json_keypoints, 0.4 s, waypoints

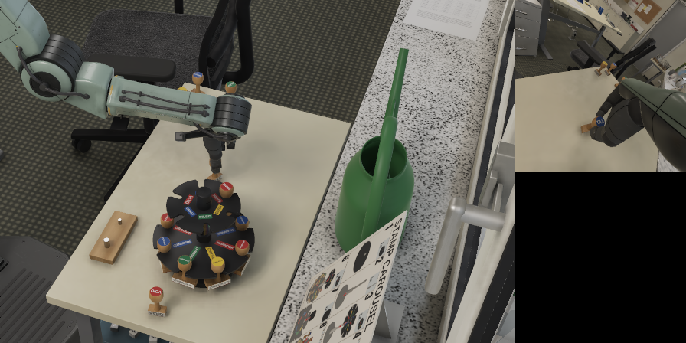R 508 294 796, 0 0 -100, -57 82 0, 11, tips 19 34 149, 21 75 150, 8 53 89, -13 48 79. Camera 1156 -827 2032, -31 64 -70, 88 47 4
{"arm": {"points": [508.3, 294.3, 916.5, 516.7, 281.8, 796.4, 499.2, 307.1, 796.5], "thumb": [19.4, 34.2, 148.8], "index": [20.9, 75.5, 150.1], "middle": [7.9, 52.6, 89.2], "ring": [-13.3, 48.3, 79.3]}}

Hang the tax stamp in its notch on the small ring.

{"arm": {"points": [512.1, 286.5, 942.6, 517.3, 278.3, 822.6, 506.4, 295.1, 822.7], "thumb": [20.5, 43.5, 146.5], "index": [22.6, 66.3, 147.7], "middle": [8.0, 52.7, 82.1], "ring": [-13.3, 48.7, 73.3]}}
